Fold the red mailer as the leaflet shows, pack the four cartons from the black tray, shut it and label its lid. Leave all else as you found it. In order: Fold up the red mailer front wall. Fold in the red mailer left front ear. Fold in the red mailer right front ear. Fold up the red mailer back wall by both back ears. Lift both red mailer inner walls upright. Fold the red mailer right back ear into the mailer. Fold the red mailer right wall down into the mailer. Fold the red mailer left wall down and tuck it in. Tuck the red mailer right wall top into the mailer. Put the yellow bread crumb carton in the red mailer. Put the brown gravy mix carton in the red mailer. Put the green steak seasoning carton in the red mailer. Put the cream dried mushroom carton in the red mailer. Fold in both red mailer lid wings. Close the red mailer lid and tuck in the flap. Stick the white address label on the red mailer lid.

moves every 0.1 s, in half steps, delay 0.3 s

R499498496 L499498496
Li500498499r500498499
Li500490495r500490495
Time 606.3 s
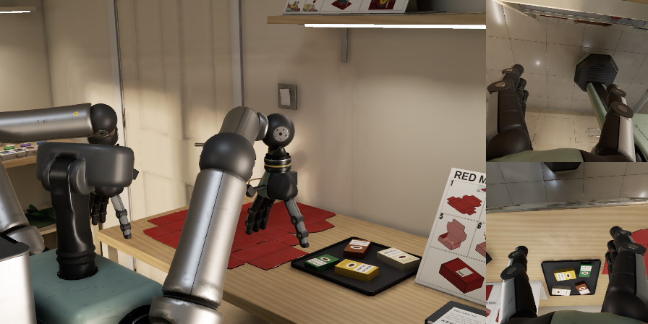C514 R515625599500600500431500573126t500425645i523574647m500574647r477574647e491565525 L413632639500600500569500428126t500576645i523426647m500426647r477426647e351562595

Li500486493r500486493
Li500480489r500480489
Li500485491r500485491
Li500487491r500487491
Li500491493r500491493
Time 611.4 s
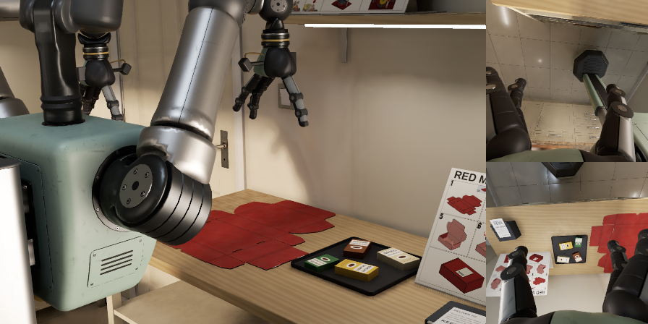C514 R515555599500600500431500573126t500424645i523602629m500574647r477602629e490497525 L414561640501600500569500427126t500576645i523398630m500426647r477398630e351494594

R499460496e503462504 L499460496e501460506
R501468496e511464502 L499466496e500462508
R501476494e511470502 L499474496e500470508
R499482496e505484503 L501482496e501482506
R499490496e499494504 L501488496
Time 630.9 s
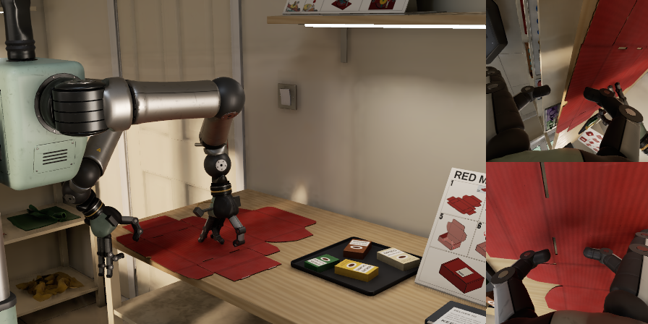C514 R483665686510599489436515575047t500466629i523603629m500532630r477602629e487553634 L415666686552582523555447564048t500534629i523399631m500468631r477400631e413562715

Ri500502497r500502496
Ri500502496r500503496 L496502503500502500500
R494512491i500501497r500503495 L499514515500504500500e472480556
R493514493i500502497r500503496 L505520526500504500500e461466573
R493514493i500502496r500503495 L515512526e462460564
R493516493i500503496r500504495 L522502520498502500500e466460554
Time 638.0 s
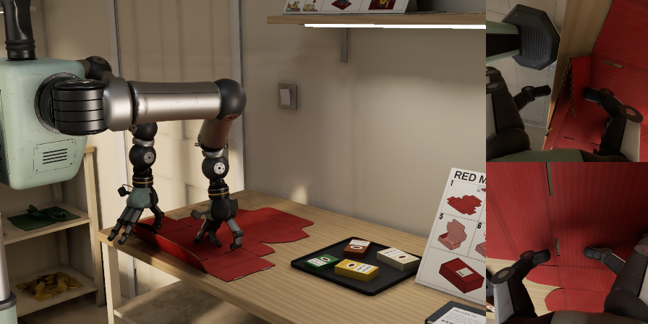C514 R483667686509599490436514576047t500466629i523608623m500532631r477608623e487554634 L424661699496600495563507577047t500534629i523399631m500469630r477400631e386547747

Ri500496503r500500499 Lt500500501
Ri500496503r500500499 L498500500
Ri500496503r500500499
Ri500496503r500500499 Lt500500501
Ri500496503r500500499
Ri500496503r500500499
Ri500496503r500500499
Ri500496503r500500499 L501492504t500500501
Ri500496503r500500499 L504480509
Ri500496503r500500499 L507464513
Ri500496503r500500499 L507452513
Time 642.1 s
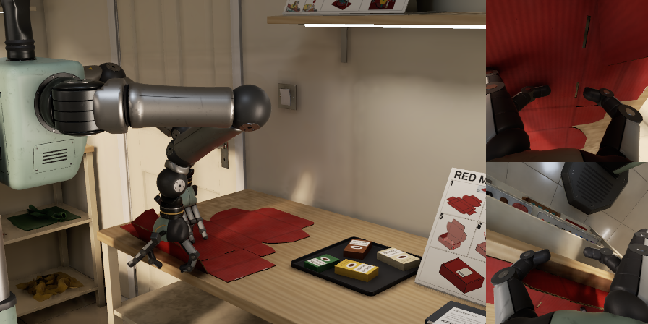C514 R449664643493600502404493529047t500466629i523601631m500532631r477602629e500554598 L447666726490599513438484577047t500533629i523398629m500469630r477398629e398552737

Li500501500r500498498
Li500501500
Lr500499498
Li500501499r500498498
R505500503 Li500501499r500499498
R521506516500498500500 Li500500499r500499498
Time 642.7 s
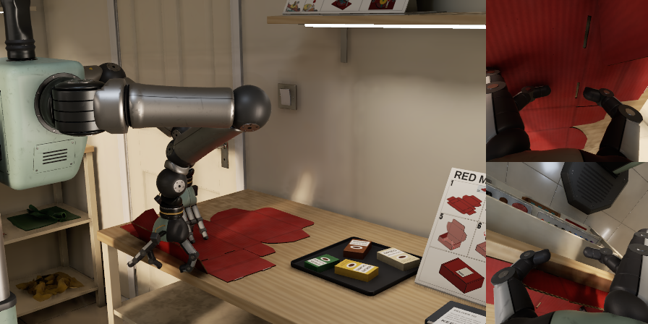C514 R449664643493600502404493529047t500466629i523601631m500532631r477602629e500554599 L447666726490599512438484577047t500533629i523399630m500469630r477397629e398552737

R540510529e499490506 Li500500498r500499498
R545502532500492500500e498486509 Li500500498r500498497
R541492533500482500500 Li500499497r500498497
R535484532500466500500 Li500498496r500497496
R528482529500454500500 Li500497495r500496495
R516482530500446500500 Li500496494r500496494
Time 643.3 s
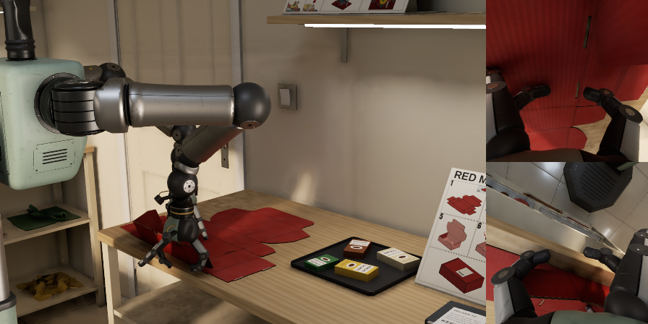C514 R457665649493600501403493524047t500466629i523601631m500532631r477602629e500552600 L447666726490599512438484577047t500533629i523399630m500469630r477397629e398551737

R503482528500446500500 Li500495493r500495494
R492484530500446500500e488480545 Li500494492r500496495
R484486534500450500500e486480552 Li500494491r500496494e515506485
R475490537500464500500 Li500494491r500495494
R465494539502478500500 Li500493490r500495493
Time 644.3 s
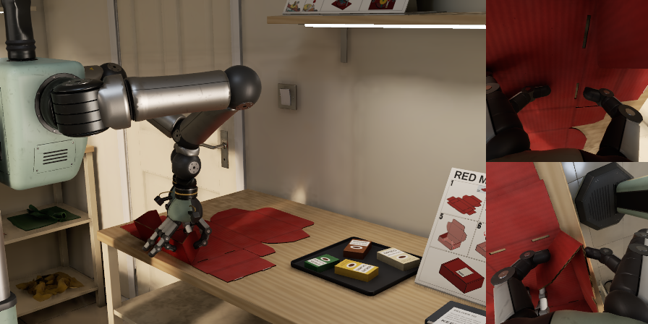C514 R452660667494600497411493456048t500466629i523601631m500532631r477602629e494546621 L447666726489598514438482577047t500533629i523391622m500469630r477392624e399552736

R494502499 Li500506506r500497495
Rt500500501 Li500507506r500497495
Li500506506r500497495
R500496500 Li500506506r500497495
R504484501t500500501 Lr500497495
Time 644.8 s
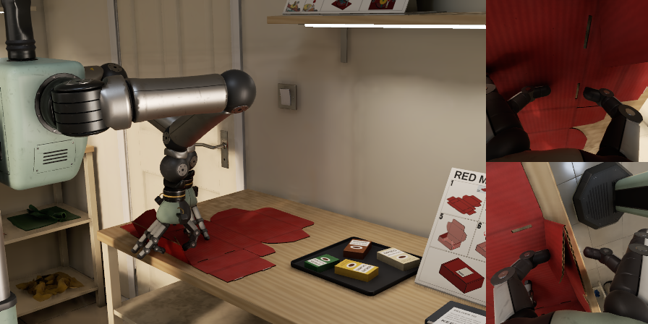C514 R448661668494600497411493456048t500466629i523601631m500532631r477602629e493548624 L447666726489598514438482577047t500533629i523392624m500469630r477391623e399552736

R511472504 Li500509508r500497495
R515458503t500500501e506466487 Li500508508r500498496
R515448501e505456485 Li500509508r500498496
R515444501 Li500511510r500498496
R521448504500506500500t500501499 L494498501r500498496
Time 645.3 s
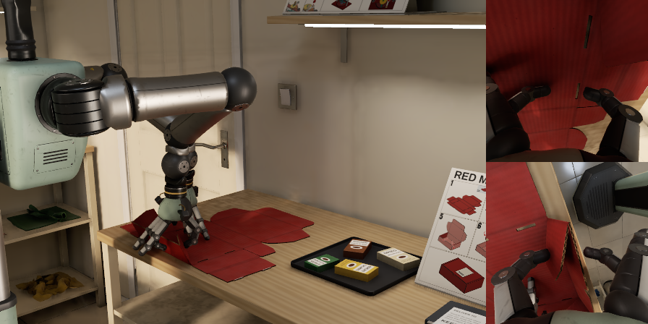C514 R450655668494600497411493456048t500465630i523601631m500532631r477602629e493544622 L447666726489598513438483577047t500533629i523393625m500469630r477391623e399551736

R545466510500526502500t500501498 L494484503i500512510r500497495
R567486511501544504500 L497472505i500510508r500501501
R578496511501552504500 L498468513500500498500i500508506r500502503
R580496511501554504500 L500472520493500493500i500497498r500503503
R578496513501554504500 L499480535488500490500i500493495r500503503
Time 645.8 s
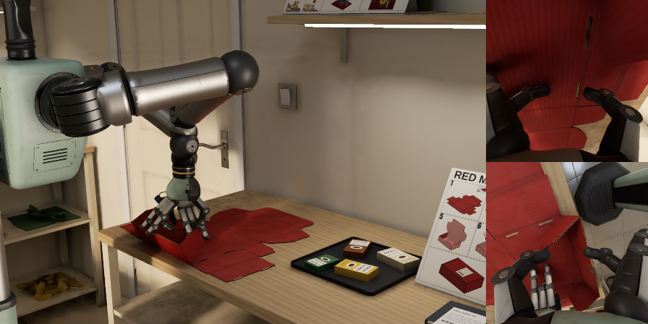C514 R461645671492600499404492472047t500466629i523601631m500532631r477602629e496537614 L447663726488598514438482577047t500533629i523404634m500469630r477393624e399550736

R574496514501554504500 L499486545486502489500i500493494
R572498513501554504500e506508478 L500488551483502487500
R571504511500552502500 L500490551483500487500
R573508508500554502500 L500490551483498485500i500496497
R571512507503554504500 L499490549483500485500e456498527
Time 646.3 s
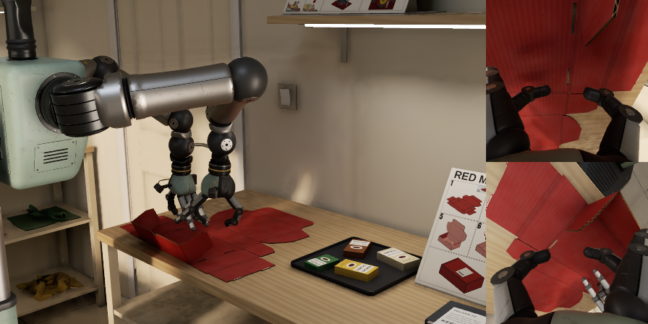C514 R483644674488599504404487523047t500466629i523601631m500532631r477602629e499540605 L447658736497600503438496578047t500533629i523400631m500469630r477397629e388546746

R568516505503554504500 L499494547484500489500i500497497
R564520506500550502500 L502498542488500490500
R556528507500542502500 L501508538493500493500
R544538508502532502500 L503514534495500497500
R532548510502518500500 L502516530
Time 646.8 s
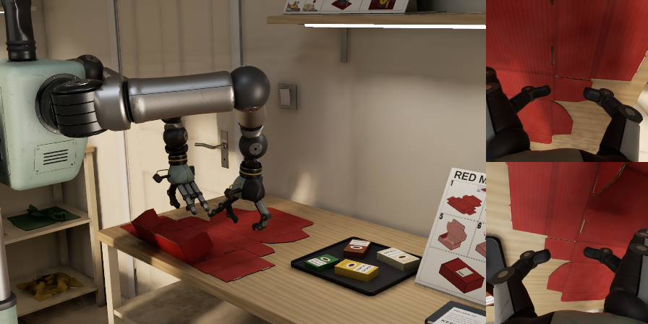C514 R500648676488599511425484564047t500466629i523601631m500532631r477602629e500546602 L448657748508599489438513577047t500533629i523397629m500469630r477397629e376547752

R520552510e493528536 L501516526
R507532507e493514528 L499510515
R500508502e496508513
L497498496
hold
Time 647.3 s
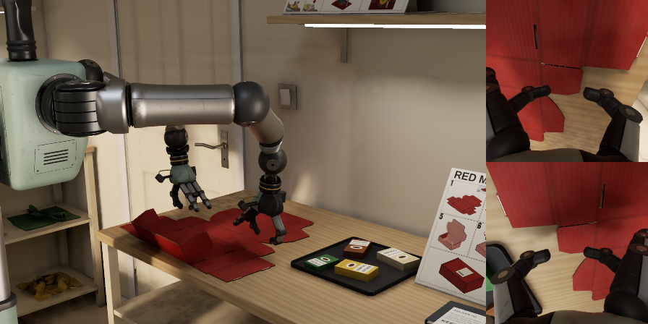C514 R511660679489598513439483577047t500466629i523601631m500532631r477602629e499553606 L449661757510599486439517577047t500533629i523397629m500469630r477397629e377550752

hold
hold
hold
L500498498
hold
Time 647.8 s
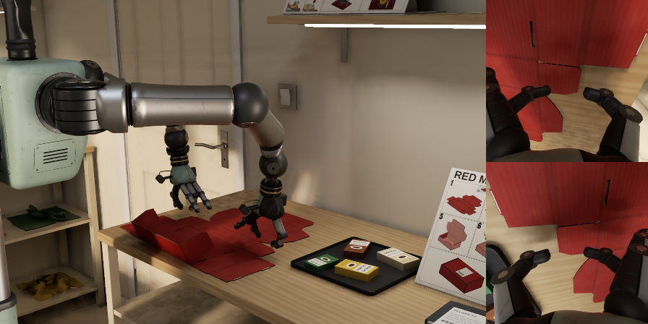C514 R511660680489598514439483577047t500466629i523601631m500532631r477602629e499553606 L449661757511599487439517577047t500533629i523397629m500469630r477397629e378550752

hold
R498500498 L498500498
R496514501 L496514503
R494530501500502500500 L497528505
R494532501 L497530505
R498526500 L498526502
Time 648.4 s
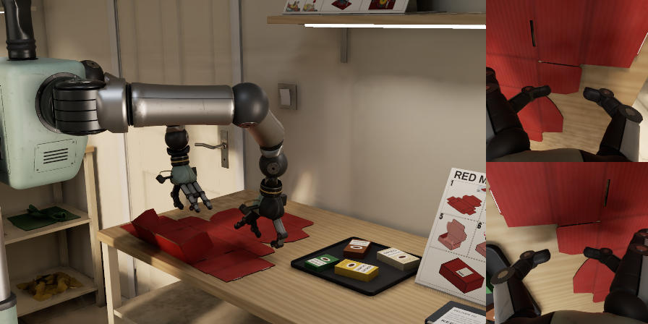C514 R511660680489598514439483577047t500466629i523601631m500532631r477602629e499554607 L449661757511599487439517577047t500533629i523397629m500469630r477397629e378551751

R498518498 L496520501500502498500
R496514499 L497514496
R491508506 L502508491500500500500
R484508513 L509506482
R481506520 L514506479t500501501
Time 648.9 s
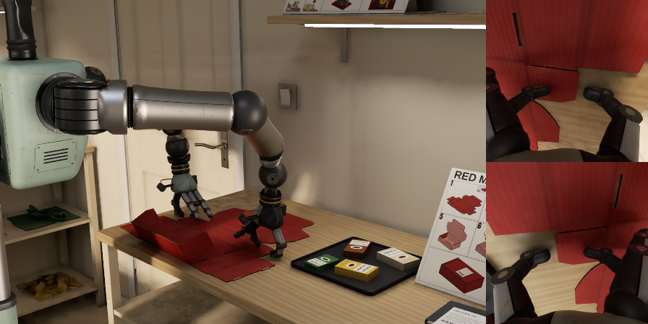C514 R510668680490599513439483578047t500467628i523601631m500532631r477602629e498558608 L449669758511598487439517578046t500533628i523397629m500469630r477397629e379556751

R483506520t500500502 L514504479
R488500512 L509500484
R489494508 L506494489
R491488506t500503502 L504488491t500496501
R491484506t500505501 L502482491
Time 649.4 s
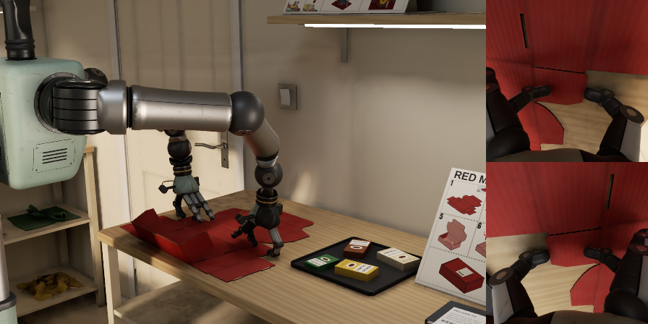C514 R508668683490599513440484578050t500464628i523601631m500532631r477602629e497559612 L451669755510599487439516577050t500536628i523397629m500469630r477397629e382556749

R491476506t500506500 L502474489t500494499
R489470508t500508499 L504470487t500493499
R486466513t500509498 L507466484t500492498
R483464518502502502500t500510497 L510466480500504498500t500491497
R482464522502510502500t500511496e499480515 L513466475498512498500t500490497
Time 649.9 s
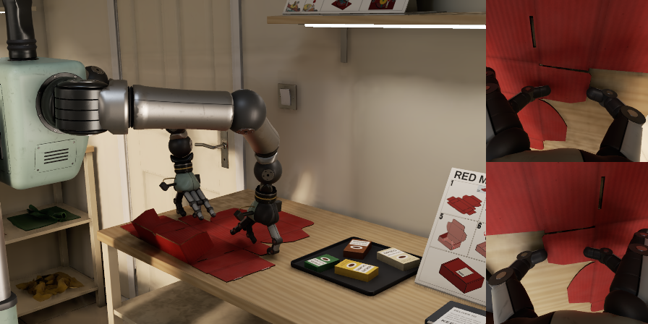C514 R507664684490599513440483578053t500461632i523601631m500532631r477602629e498556610 L452665755510599487439517577052t500539631i523397629m500469630r477397629e381553750

R481468526502514502500t500513496e497486517 L517468470498516498500t500488497
R475472531502516502500 L520472466498518498500
R472478536502516502500t500514498 L521478461498520498500t500487498
R471486538503516504500t500515499 L523488459496522499500t500487499
R467494541503518504500 L524494457496522501500t500488500
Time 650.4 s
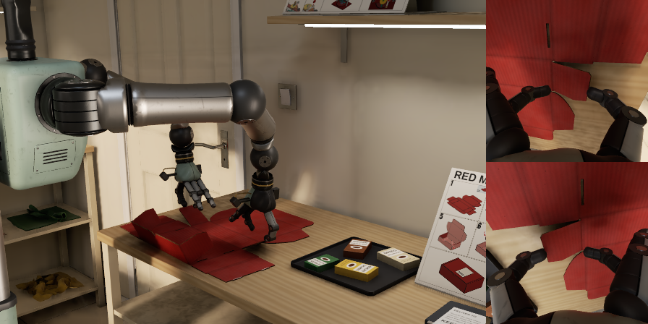C514 R505654688492599514448484584053t500461630i523601631m500532631r477602629e498551611 L454655751509599487446516582051t500538629i523397629m500469630r477397629e382547749

R468504543503518504500t500512502 L523502459496520501500t500491502e534496475
R473510538505516503500 L519508464494518501500t500496504
R486514523504512501500t500501507 L508512476496512501500t500501506
Rt500499504 Lt500506507
R496494499t500498502 L493510493t500509508
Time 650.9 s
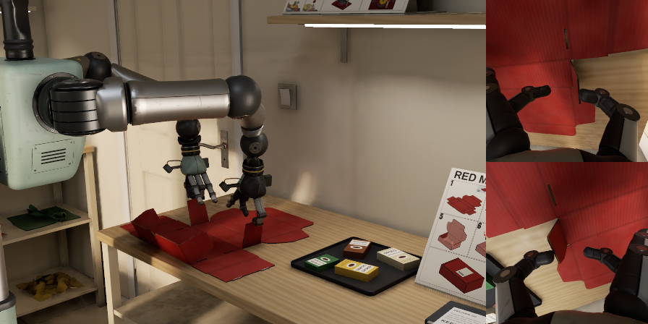C514 R499649696493599514460484590038t500475626i523601631m500532631r477602629e496552617 L460650743507599486460516590037t500524624i523397629m500469630r477397629e389543744

Rt500496500 Lt500512508
Rt500495500 Lt500513507
Rt500495500 Lt500513506
Rt500495500 Lt500514506
Rt500495500 Lt500513506
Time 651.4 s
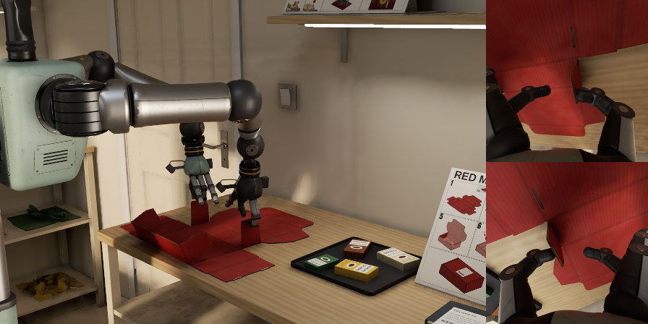C514 R498651697493598516464482591042t500472631i523601631m500532631r477602629e496553617 L461650741507599485463516592036t500523625i523397629m500469630r477397629e389543744

Lt500513506
Rt500496500
R498502500 L495518497496502501500
R500512502502504500500 L495528495494504499500
R501522506504508501500 L495538493492508500500
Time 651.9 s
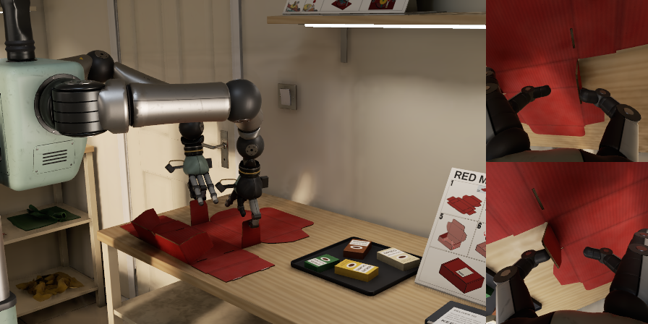C514 R498651697493598516464482591048t500466631i523601631m500532631r477602629e496553617 L461650741507599486463516591042t500528624i523397629m500469630r477397629e389543744

R500524510504514501500 L495546487492514502500
R497522517502518502500 L498550480492520502500t500510509
R489514527502526502500t500501500 L509530474492526500500t500506505
R480506532502532500500e487512527 L514504465496532499500t500502502
R474508532502530498500t500502500e483512536 L512508459500532498500t500500501
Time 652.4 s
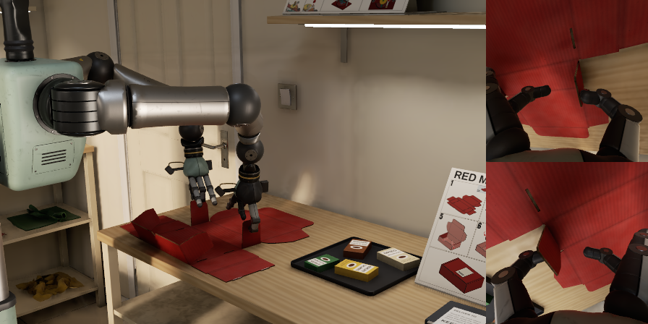C514 R498656700494598519473480594050t500464631i523601631m500532631r477602629e495557617 L461657739505598482472519594049t500536629i523397629m500469630r477397629e391547743

R475516531500526500500 L515516460500528500500t500498500
R481526526500516500500t500502500 L516524468500516500500t500497500e534536467
R484530521 L516530477t500497500
R487526517 L510528486t500497500
R490522510t500502501 L506520489t500497500
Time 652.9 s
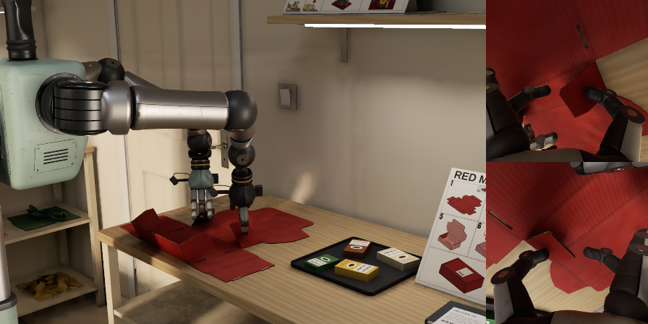C514 R493660708499598520496480598049t500465632i523601631m500532631r477602629e491561625 L466661730501598479496521598051t500537631i523397629m500469630r477397629e399551736

R494512501 L500510492
Rt500501501 Lt500498501
R496506501t500501501
Lt500498501
R496500501 L496500499
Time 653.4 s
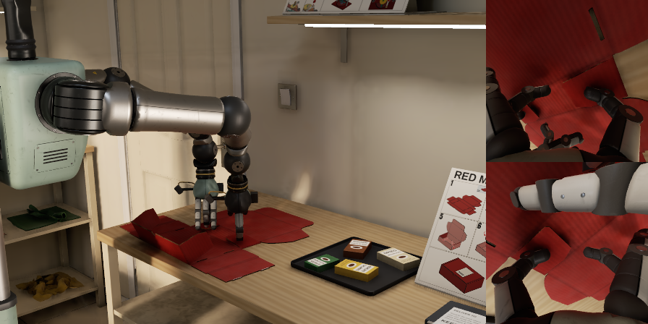C514 R492664711499598520496480598047t500467631i523601631m500532631r477602629e489564628 L467665727501598480496520598048t500534630i523397629m500469630r477397629e401555733

R501480496t500500501 L493480503
R506454487 L488454511
R514434477502496500500 L483434520500496500500
R515428471500490500500t500500499 L478430523500492500500t500500499
R519430462498486500500t500500498e516452468 L471432530500486500500t500501498
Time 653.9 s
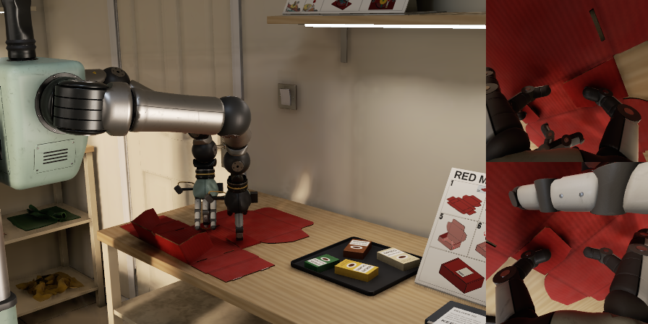C514 R493660710499598520496480598047t500467631i523601631m500532631r477602629e491561626 L467661729501598479496521598046t500532631i523397629m500469630r477397629e400551735

R521438451498480500500 L465438539500480502500
R523460430498468500500 L450456548502470502500
R523482410498460500500t500499499 L433478556502460502500
R518496395498456498500 L417494557502456500500
R511506386496456499500 L407506555502454500500
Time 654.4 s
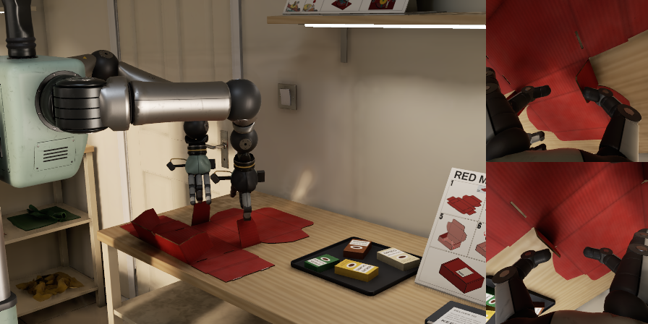C514 R497644700496598520482480596047t500467630i523601630m500532631r477602629e497550613 L460645737503598480483520597046t500533630i523397629m500469630r477397629e387540746

R506514385496460501500 L400516550502458502500e402508541
R506522385498464500500e507496419 L399524548502464502500e410514530
R510534394498476500500 L411536544500476500500e421522523
R513544410498488500500 L423546535500488500500e442520515
R506562434 L443558521
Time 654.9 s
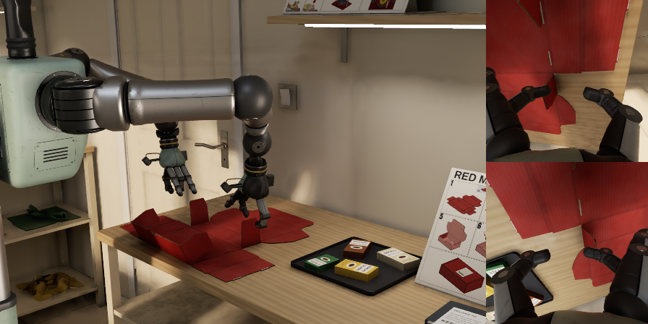C514 R502646670490598515446482582048t500466629i523601630m500532631r477602629e501548588 L436647752510598485446518582047t500533629i523397629m500469630r477397629e359542759

R501562463 L467558508
R499540482 L484540503
L494512499500500500500
L498498498
hold
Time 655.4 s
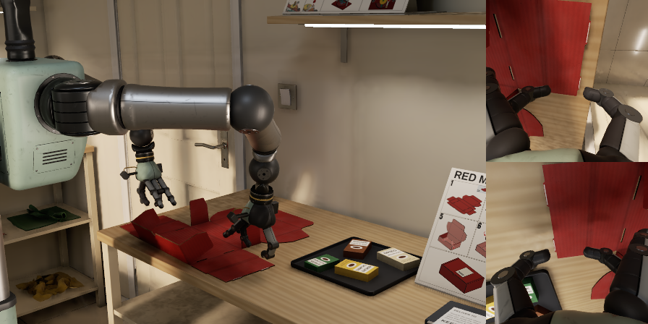C514 R504660652489599513439483578048t500466629i523601630m500532631r477602629e501553578 L420660759511599486439517577047t500533629i523397629m500469630r477397629e350548761

hold
hold
R500516500 L500514500
R498530500 L498530500
R498532500 L496534499
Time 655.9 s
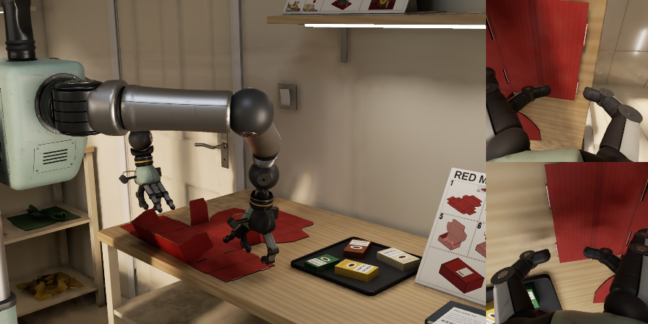C514 R504660652489599513439483578048t500466629i523601630m500532631r477602629e501553578 L420661759511598486439517577047t500533629i523397629m500469630r477397629e350548761

R498526500 L498526498
R498520498 L498520498
R496516499 L499514496
R493508505 L504506489
R487506515 L511506482
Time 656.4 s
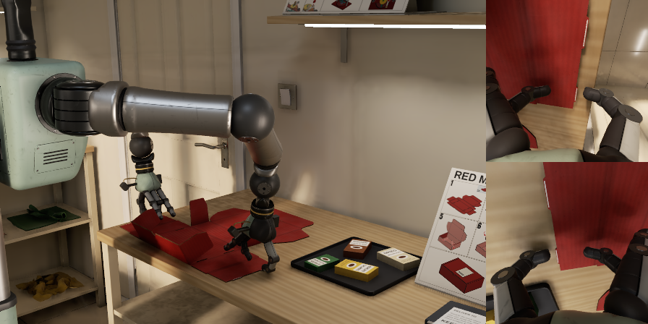C514 R504667652489599513439483578047t500466629i523601630m500532631r477602629e501557580 L420669759511599486439517577047t500533629i523397629m500469630r477397629e352553761

R481506520t500500502 L514506479t500501501
R481506520 L512504479
R484500513 L509498484
R488494511t500504502 L506494487t500497501
R489490508 L504488489
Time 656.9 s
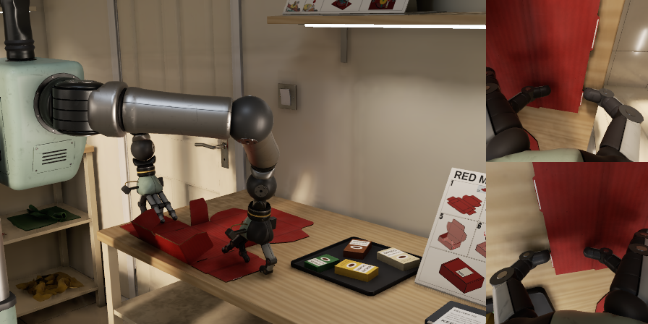C514 R502668655490599512440484578050t500464628i523601630m500532631r477602629e501558583 L422669757510599488439516577049t500535628i523397629m500469630r477397629e354554760

R489482508t500508501e500488502 L504480489t500493500
R490474510t500510500 L506472489t500492499
R488466512t500512498 L509466484t500490498
R483464518t500513497 L512466479t500489497
R480466522t500515495 L516466477t500487496
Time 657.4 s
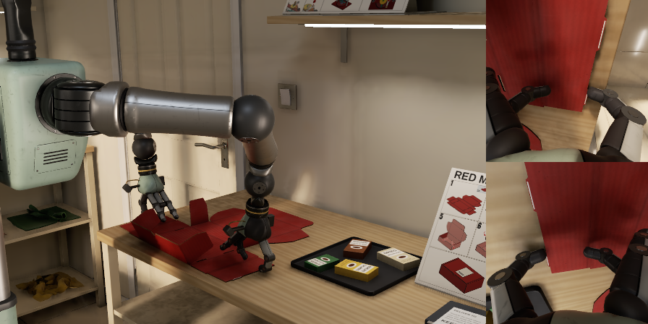C514 R501664656490599512440484578055t500459632i523601630m500532631r477602629e501555583 L423665756510599487439516577053t500540631i523397629m500469630r477397629e353552760

R477468527 L519468472t500485495e516482497
R474470532t500518495 L522472467t500484495
R468474537t500520495 L525476463t500482496
R467480539505498503500t500521496 L529482460t500481497
R464490544t500523496 L529492458t500481498
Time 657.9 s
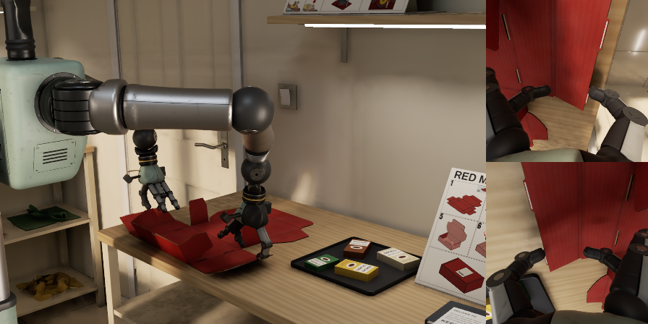C514 R499657658490599512440485578057t500457632i523601630m500532631r477602629e501552584 L425657753510599488438515577055t500542631i523397629m500469630r477397629e354546760

R465500541t500520498 L527502462
R475510529t500513501 L514510479t500493504
Rt500503504 L502508491t500500506
Rt500496506 Lt500506507
Rt500493507 Lt500509507
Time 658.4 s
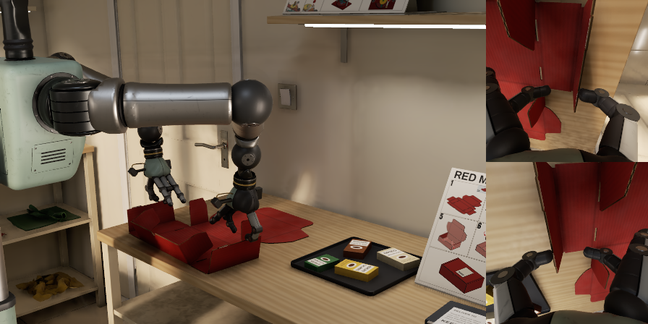C514 R492651667490599512439484578034t500479624i523601630m500532631r477602629e501550590 L431652745510599487439516578034t500520624i523397629m500469630r477397629e359545759

Rt500493504 Lt500512506
Rt500493502 L498508498t500513506
Rt500494501i500502498 Lt500513506
Rt500495500 Lt500513505
Rt500496500 Lt500512505
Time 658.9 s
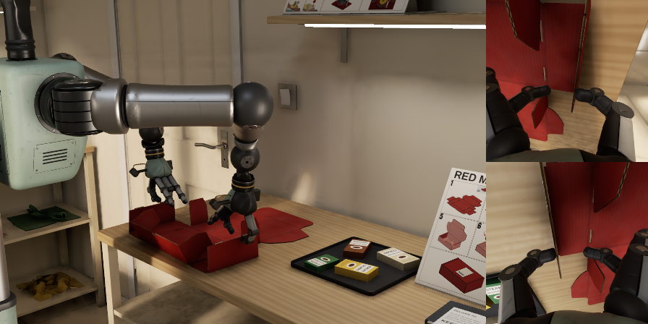C514 R492652667489599513439483578041t500473632i523601630m500532631r477602629e501551590 L432652744511599487439517577035t500522626i523397629m500469630r477397629e358545759

R498502502t500496500i500501499m500498500 L498514498t500502504m500502500
R498514502t500498499m500496500 L498524498t500497504m500505501
R498524502i500502498 L500538498t500498504
R498530502m500495500 L499546496m500505500
R498528502m500495500e498508513 L500542498t500508504m500505500
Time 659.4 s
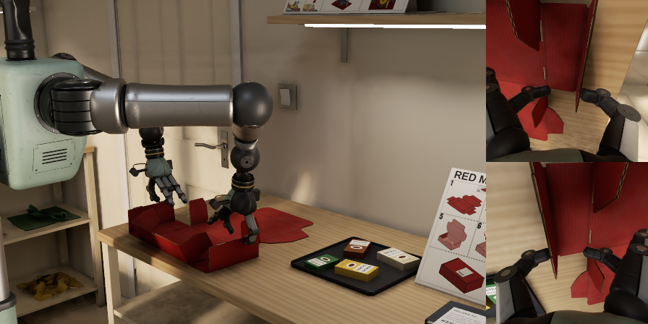C514 R492653667489598513439483578047t500465632i523600631m500530631r477602629e501552590 L432652744511599487439517577036t500524624i523397629m500470630r477397629e359545759

R499516496m500495499 L498516500m500505500
R500504492m500495500 L492502502m500505500
R500502490m500495500 L490500502m500505500
R502500491m500495500 L493500503m500505500
R505502493m500495500 L495504505m500505500
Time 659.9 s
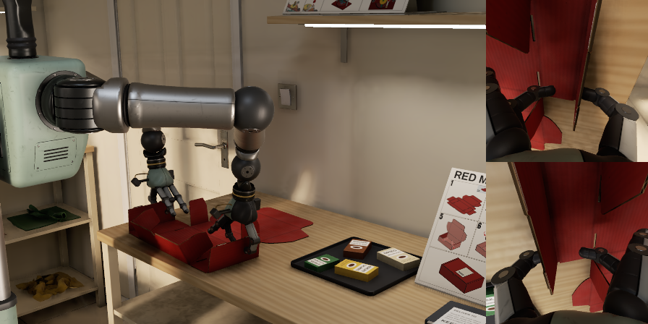C514 R493659667489599513439483578041t500465631i523600631m500523631r477602629e501554591 L431660745511598486439517577034t500530629i523397629m500478631r477397629e360549759

R505502493m500495500 L495504505m500505500
R503502493m500495500 L495502505m500505500
R503502493m500495500 L493502505m500505500
R502502491m500495500 L493502505m500505500
R502502491m500495500 L493502505m500505500
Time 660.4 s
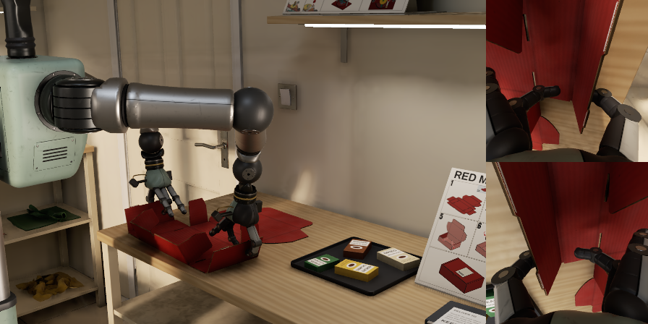C514 R494660665489598513440483578034t500465631i523600631m500517631r477602629e501554589 L430661746511598486439517577028t500531629i523397629m500484631r477397629e359550759

R503502493m500495500 L495500505m500505500
R503498495500500498500m500495500 L496496503m500505500
R496482501495502495500m500495500 L501482496502502502500m500505500
R489466508490504492500m500499500 L506466487505504503500t500492499i500502502m500504497r500501501
R485460515488504490500t500504499i500501499m500496497r500498502 L509460482507504505500t500487497i500506505m500509493r500504503
